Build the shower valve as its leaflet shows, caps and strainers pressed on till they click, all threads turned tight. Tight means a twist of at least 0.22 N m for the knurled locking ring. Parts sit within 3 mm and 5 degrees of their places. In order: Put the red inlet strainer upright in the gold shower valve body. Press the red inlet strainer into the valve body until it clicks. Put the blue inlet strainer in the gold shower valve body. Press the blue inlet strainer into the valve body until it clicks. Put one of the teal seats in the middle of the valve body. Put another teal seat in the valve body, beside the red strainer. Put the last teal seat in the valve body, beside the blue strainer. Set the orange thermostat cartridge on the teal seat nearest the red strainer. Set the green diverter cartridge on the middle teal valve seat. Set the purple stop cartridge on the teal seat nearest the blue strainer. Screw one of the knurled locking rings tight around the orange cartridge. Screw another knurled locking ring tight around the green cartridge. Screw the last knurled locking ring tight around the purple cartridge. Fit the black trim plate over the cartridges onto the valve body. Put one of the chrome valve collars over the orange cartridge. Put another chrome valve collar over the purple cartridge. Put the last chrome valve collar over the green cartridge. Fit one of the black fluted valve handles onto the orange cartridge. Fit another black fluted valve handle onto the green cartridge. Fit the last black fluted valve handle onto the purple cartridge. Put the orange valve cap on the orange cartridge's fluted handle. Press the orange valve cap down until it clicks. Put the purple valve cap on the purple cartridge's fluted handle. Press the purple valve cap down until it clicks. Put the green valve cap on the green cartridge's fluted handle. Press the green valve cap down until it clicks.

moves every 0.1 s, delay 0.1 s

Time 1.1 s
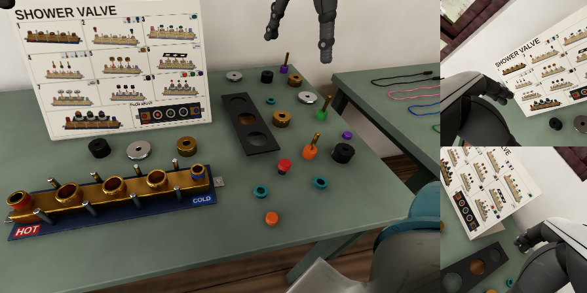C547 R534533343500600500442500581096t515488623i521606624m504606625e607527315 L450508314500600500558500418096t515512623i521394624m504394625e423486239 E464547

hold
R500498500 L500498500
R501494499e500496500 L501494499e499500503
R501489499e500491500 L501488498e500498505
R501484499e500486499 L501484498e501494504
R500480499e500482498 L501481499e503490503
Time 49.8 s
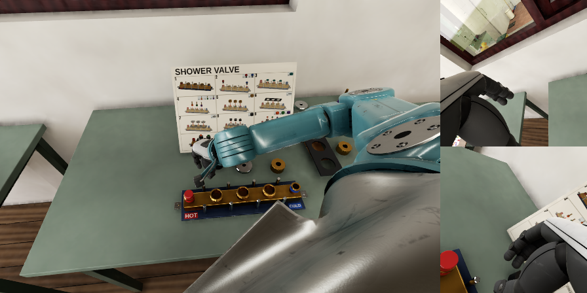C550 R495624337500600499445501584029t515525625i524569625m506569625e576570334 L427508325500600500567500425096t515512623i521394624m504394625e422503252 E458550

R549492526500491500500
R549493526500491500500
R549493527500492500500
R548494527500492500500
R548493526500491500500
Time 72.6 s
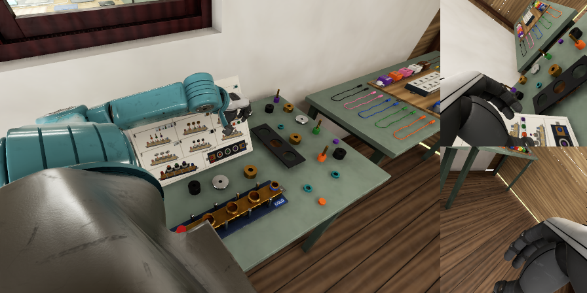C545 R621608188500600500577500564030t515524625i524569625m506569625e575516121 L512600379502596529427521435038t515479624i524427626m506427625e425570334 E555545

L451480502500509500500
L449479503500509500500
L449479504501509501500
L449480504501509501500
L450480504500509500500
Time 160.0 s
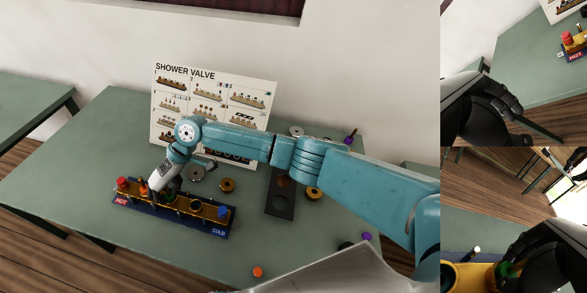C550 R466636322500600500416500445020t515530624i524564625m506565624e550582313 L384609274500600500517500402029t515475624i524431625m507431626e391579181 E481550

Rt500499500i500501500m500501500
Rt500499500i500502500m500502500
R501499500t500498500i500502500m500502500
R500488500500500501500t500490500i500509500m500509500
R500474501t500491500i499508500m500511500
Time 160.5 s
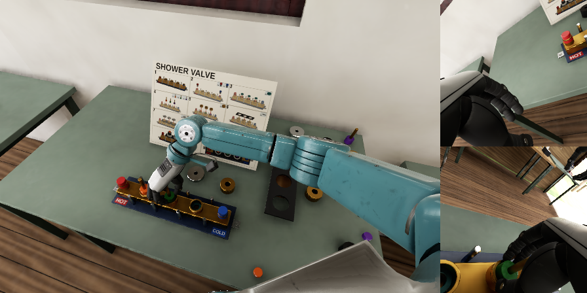C550 R466636322500600500416500445026t515527624i525567625m506568625e550582312 L384609274500600500517500402029t515475624i524431625m507431626e391579181 E481550

R500460500t500494500m500507500e505483512
R501450501m500500501
R510449504500504500500
R521453508500509500500m500498500
R533463513500514500500
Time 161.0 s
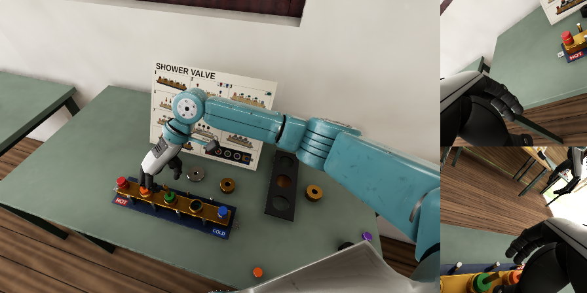C550 R468615323499600501415500447041t515519624i524575625m506576626e555574318 L384609274500600500517500402029t515475624i524431625m507431626e391579181 E481550

R540474517499517500500
R543485518499519500500
R544492518500519500500
R545497518500519500500
R544500518499519499500
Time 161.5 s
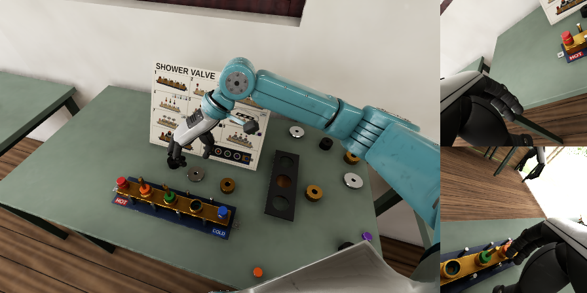C550 R491602332499600501402499480041t515519624i524575625m506575625e583570316 L384609274500600500517500402029t515475624i524431625m507431626e391579181 E481550

R544503518499519499500
R544504518500519500500
R544506518500519500500
R544507519500519500500e536486480
R544508518500519500500
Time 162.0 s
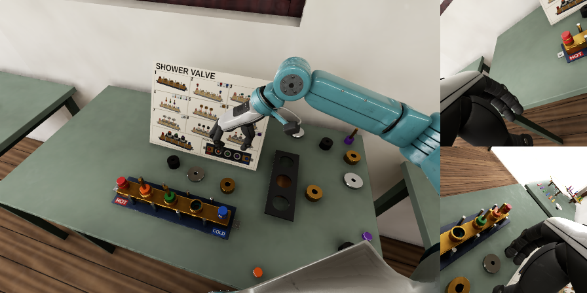C550 R513604341499600500401499512041t515519624i524575625m506575625e600567308 L384609274500600500517500402029t515475624i524431625m507431626e391579181 E481550

R544508518500519499500
R544508518500519499500
R545508519500520500500
R545508518500520500500
R544507518500519500500
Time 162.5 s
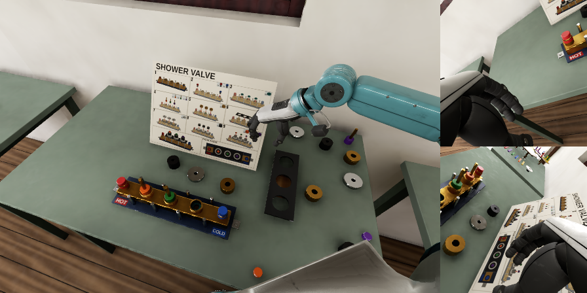C550 R537608351500600500412500547041t515519624i524575625m506575625e616559297 L384609274500600500517500402029t515475624i524431625m507431626e391579181 E481550

R544508518500519500500
R544508518500519500500
R544508518500519499500
R544507518500519499500
R544508519500519500500
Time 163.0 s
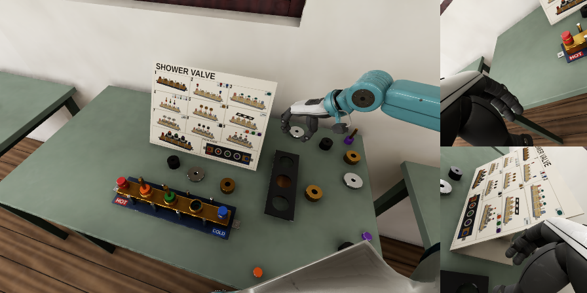C550 R563613361500600500436500577041t515519624i524575625m506575625e624549288 L384609274500600500517500402029t515475624i524431625m507431626e391579181 E481550

R544508519500519500500
R544508518500520500500
R544507518500520500500
R544508518500519499500
R544509518500519499500
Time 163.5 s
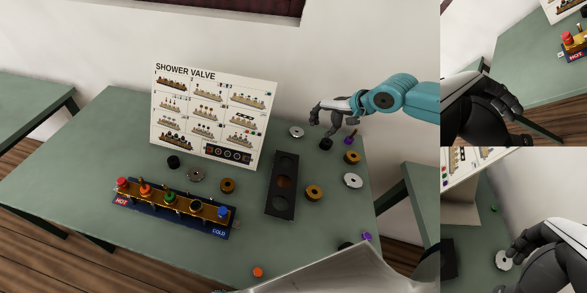C550 R587617371499600500468500595041t515519624i524575625m506575625e625547286 L384609274500600500517500402029t515475624i524431625m507431626e391579181 E481550

R544510518500519500500
R544510518500519500500
R544510518501519499500
R544510518501520499500
R543511518500519500500
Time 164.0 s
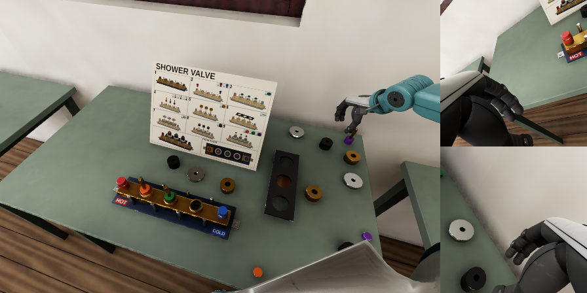C550 R611622381499600500503500600041t515519624i524575625m506575625e623553289 L384609274500600500517500402029t515475624i524431625m507431626e391579181 E481550

R540513517500517500500
R531515513500514499500
R520514509500509499500e488511512
R510508505501504499500e494504507
hold
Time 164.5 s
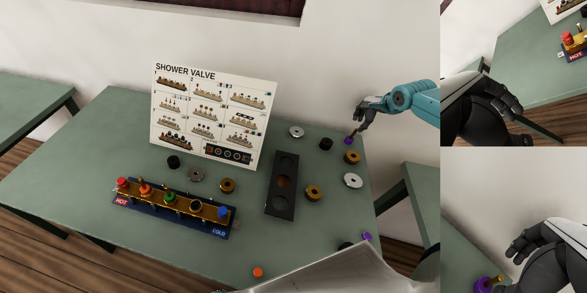C550 R627628387499600499528501596041t515519624i524575625m506575625e617559294 L384609274500600499517500402029t515475624i524431625m507431626e391579181 E481550

hold
hold
R500512500
R500524500
R499531499499500500500
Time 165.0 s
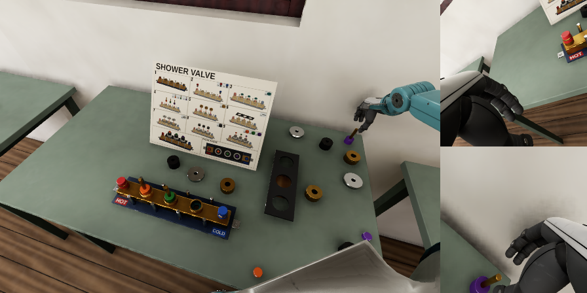C550 R628631388500600500528500596041t515519624i524575625m506575625e616560295 L384609274500600500517500402029t515475624i524431625m507431626e391579181 E481550

R499531499
R500529500
R500524500
R500513500
R500504500
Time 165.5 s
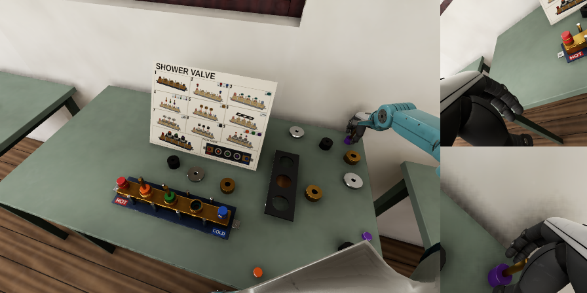C550 R627647387500600499528501596041t515519624i524575625m506575625e608570299 L384609274500600499517500402029t515475624i524431625m507431626e391579181 E481550

hold
hold
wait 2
R500499501
hold
hold
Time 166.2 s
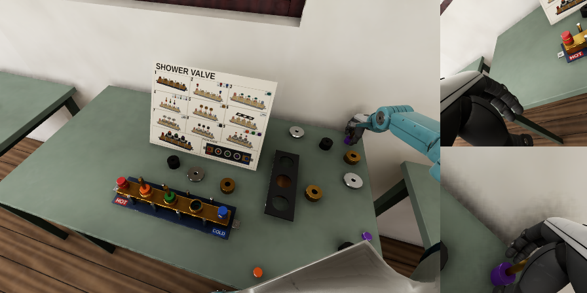C550 R627647387500600500528500596041t515519624i524575625m506575625e608570300 L384609274500600500517500402029t515475624i524431625m507431626e391579181 E481550

hold
Rt500505500i500496500m500495500
hold
Ri500496500
Rt500504500i500496500m500495500
Ri500496500
Rt500503500i500496500m500496500
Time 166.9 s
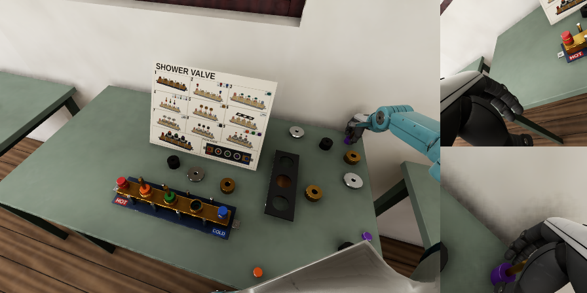C550 R627647387500600500528500596030t515524624i524569625m506568625e608570300 L384609274500600499517500402029t515475624i524431625m507431626e391579181 E481550

Rt500504500i500496500m500495500
Rt500504500i500496500
Rt500499500i500496500m500501500
Ri500495500m500501500
Rt500504499i500499500m500497499
